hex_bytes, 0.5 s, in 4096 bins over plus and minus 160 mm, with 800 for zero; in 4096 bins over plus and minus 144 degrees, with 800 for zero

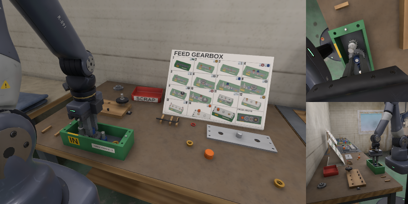R -198 335 412, 0 100 0, 27 0 96, 19. Base. Camera 394, 1 48 88, 100 -2 0

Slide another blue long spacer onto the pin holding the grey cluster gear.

7FE805811800800800BDA800800800
